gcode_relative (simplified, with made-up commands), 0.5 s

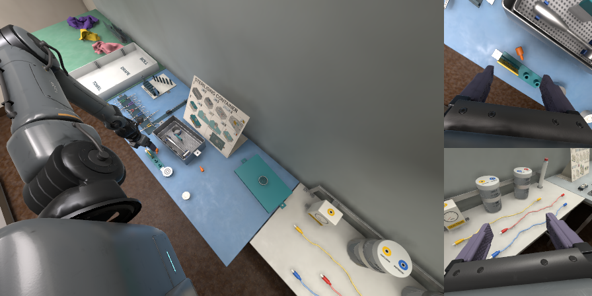R 276 -325 280, 81 -48 -35, -43 -88 21, 94. L 78 623 122, 8 6 -100, 59 -81 0, 82. Base. Head 57 64. Camera 194 52 927, 24 37 -90, 84 -55 0

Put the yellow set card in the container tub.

T2 G91 G1 X-31.2 Y7.5 Z-43.7 A1.1 B-1.9 C-21.6 S82.0
